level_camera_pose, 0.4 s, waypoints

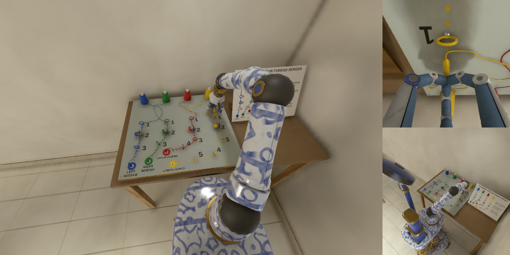R 143 612 663, -4 94 33, -91 -17 37, 0, tips 0 -7 133, 7 5 133, -6 4 132. Base. Head -6 51. Camera 1426, 0 78 62, 100 0 0
R536653416496594533409483537000t500500500i500500500m500500500 B500500500 E500500

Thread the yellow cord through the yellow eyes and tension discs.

R535653414495593535409481537000t500503498i497496497m503498498 E501500
